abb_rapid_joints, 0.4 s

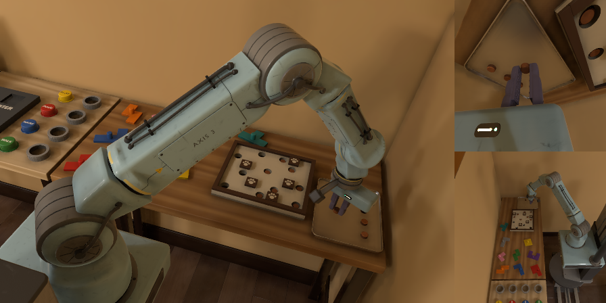R joints 52 50 1 90 -12 46 -35, 422 -443 55, 1 0 -100, 46 89 1, 15. Torso joints 524. Base. Camera -249 -307 726, 74 16 -65, 28 -96 7
MoveAbsJ [51.6,49.5,1.0,90.4,-12.1,46.3,-35.4], vmax, fine, tool0;
g_MoveTo 14.9;
Set_torso [524.3];
Set_base [0.0,0.0,0.0];

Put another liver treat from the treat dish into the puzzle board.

MoveAbsJ [42.0,47.2,2.6,94.8,-13.4,43.8,-32.9], vmax, fine, tool0;
g_MoveTo 10.1;
Set_base [0.0,0.1,0.0];
